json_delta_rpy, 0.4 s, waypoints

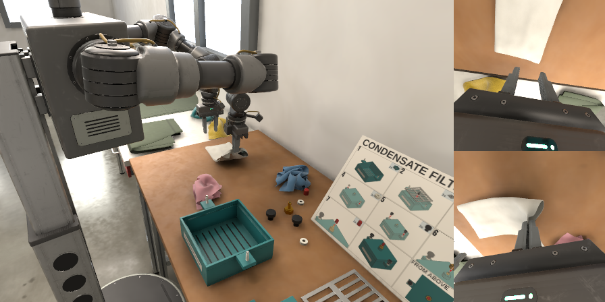R 533 5 909, 1 7 -100, -21 -97 -7, 2. L 545 220 908, -1 0 -100, -98 17 1, 40. Base. Camera -50 -816 1454, 48 73 -48, 83 -55 0

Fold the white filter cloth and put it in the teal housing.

{"right": {"position": {"x": 1.2, "y": 13.2, "z": 64.9}, "rotation": {"roll": -3.4, "pitch": 0.8, "yaw": -0.5}, "grip": 0.00}, "left": {"position": {"x": 0.0, "y": 0.2, "z": -0.1}}}
